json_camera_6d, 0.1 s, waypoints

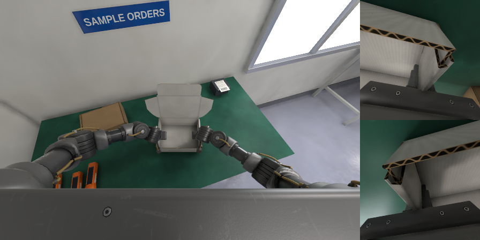R 125 105 899, 1 15 99, -100 0 1, 9. L -135 105 899, 0 14 99, -100 0 0, 10. Base. Head 0 57. Camera 842, 0 -54 -84
{"right": {"position": [0.125, 0.105, 0.899], "rotation": [-0.005, 0.989, -0.150, -1.000, -0.004, 0.007], "gripper": 0.009}, "left": {"position": [-0.135, 0.105, 0.899], "rotation": [0.001, 0.990, -0.143, -1.000, 0.001, -0.002], "gripper": 0.010}, "base": [0.000, 0.000, 0.000], "head": [0.000, 1.001]}

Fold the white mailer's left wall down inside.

{"right": {"position": [0.123, 0.106, 0.903], "rotation": [-0.004, 0.991, -0.137, -1.000, -0.004, 0.006], "gripper": 0.009}, "left": {"position": [-0.132, 0.114, 0.916], "rotation": [0.006, 0.990, -0.138, -1.000, 0.008, 0.014], "gripper": 0.009}, "base": [0.000, 0.000, -0.001], "head": [0.001, 1.001]}
